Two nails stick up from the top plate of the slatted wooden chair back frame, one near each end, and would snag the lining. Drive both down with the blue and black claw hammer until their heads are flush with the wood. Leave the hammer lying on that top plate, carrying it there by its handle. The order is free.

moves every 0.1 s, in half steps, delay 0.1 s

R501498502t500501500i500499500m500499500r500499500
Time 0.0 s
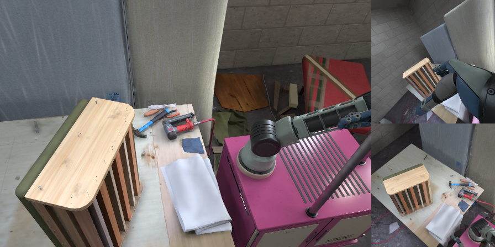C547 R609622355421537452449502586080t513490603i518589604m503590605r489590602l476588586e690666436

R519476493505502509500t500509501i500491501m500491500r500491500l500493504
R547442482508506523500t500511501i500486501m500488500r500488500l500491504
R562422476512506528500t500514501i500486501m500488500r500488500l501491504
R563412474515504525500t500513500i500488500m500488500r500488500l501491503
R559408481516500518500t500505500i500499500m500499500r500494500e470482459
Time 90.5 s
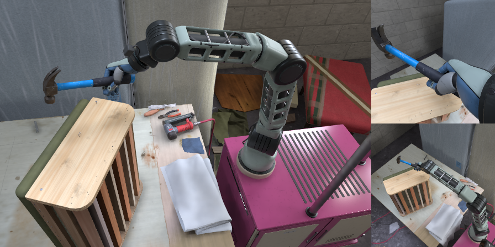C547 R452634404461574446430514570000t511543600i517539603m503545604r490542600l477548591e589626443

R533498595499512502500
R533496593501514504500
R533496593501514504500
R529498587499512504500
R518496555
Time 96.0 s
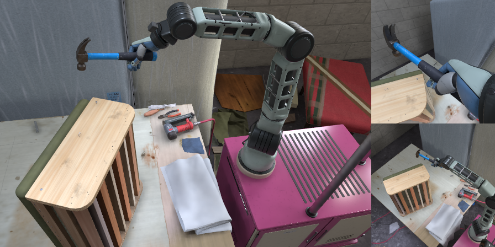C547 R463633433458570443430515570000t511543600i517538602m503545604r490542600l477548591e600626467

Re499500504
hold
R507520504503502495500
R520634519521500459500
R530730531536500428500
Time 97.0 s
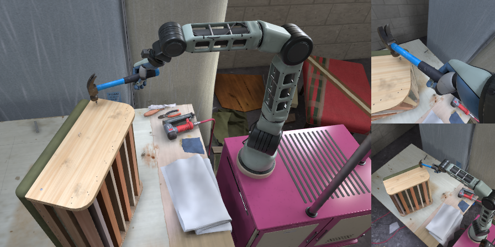C547 R465656437475585453434521572000t511543600i517538602m503545604r490542600l477548591e597625461

R481376491484500546500e515502531
R490420494490500530500e510502520
R499468498
R502494499497500505500
hold
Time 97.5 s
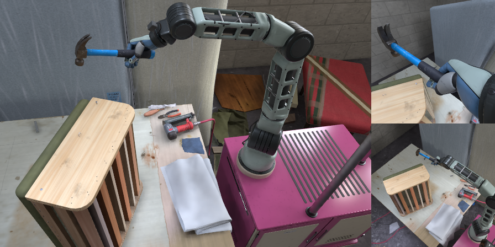C547 R461635435456572446430511571000t511543600i517538602m503545604r490542600l477548591e600626467

hold
R522632512521500459500
R541744526538500423500
R532660516523500448500t507524483
R507506502498500494500i499486492
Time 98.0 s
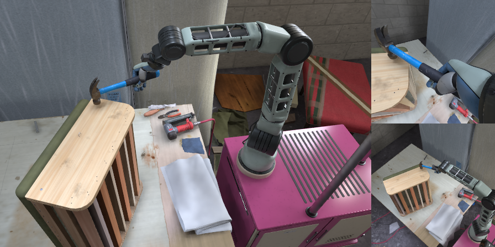C547 R466668439483590459436521573000t510544600i517537602m503545604r490542600l477548591e597625461

R480364487476502538500e515502537
R464288477462504563500e520502548
R479342485470502548500e513502532
R495440495e506500513
Re502500506
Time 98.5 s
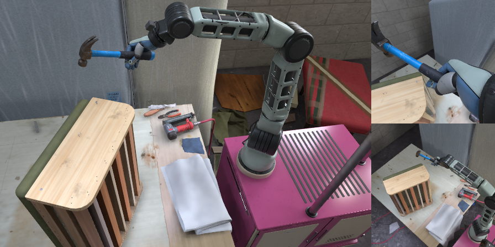C547 R460636435458571443431516570000t510543600i517537602m503545604r490542600l477548591e599625465

R502496499
R502498499496502501500
R496500501490508493500
R495522504490512478500
R517632510511510445500
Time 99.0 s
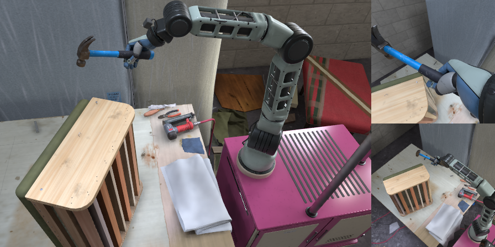C547 R459638436461571442436525573000t510544600i517538603m503545604r490542600l477548591e596625460

R540724518532504422500
R530648512521500450500
R505500503501500498500
R479366491481500543500
R465294481470500569500
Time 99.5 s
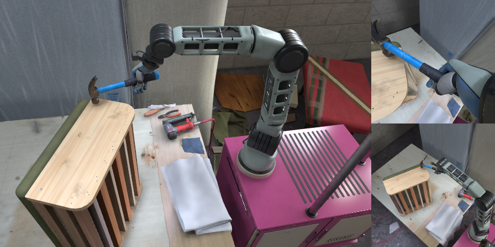C547 R462656437477582448444533576000t511543600i517538603m503545604r490542600l477548591e593625454

R479346491477500550500i499485491
R495444495491500519500
hold
Ri499486492
R507518502503500495500
